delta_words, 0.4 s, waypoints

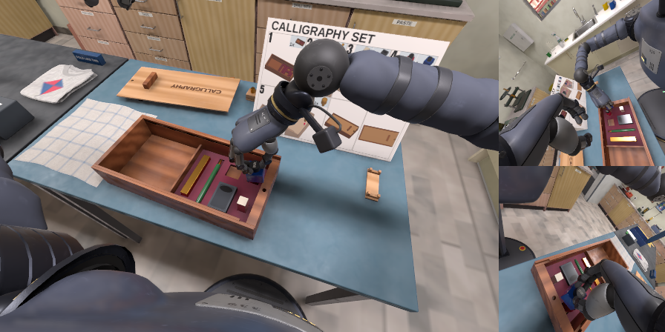R 13 372 258, 8 100 6, -99 9 -15, 14, tips 15 33 123, 24 61 125, 6 63 125, -10 43 56, -22 42 51. L -161 88 299, -1 100 0, -100 -1 -4, 24, tips 16 -27 124, 24 -67 125, 7 -67 125, -10 -40 66, -21 -39 60. Base. Head 16 56. Camera 511, 0 82 57, 100 0 0

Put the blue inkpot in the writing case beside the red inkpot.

R left 52 down 36 away 55 tipaway 2 cw 13 tipright 2 close 14t502528489i497487495m500485493r499500500l500500500 L right 0 open 1t500500500i500500500m500500500r500500500l500500500
